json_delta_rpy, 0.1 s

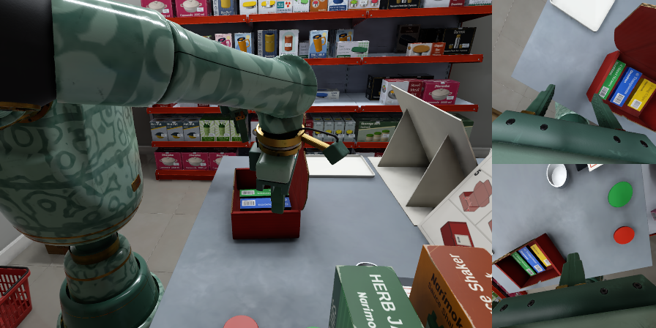R 485 -243 1021, 1 18 -98, -31 -93 -18, 0. L 426 182 1010, 17 7 -98, 20 -98 -3, 70. Base. Camera 428 -683 1301, 1 91 -41, 100 -2 -3

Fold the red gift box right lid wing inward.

{"right": {"position": {"x": 5.6, "y": 1.1, "z": 1.1}, "rotation": {"roll": 1.9, "pitch": 0.1, "yaw": -3.6}}, "left": {"position": {"x": 1.2, "y": -6.0, "z": 8.9}, "rotation": {"roll": -0.2, "pitch": 0.3, "yaw": -4.2}}}
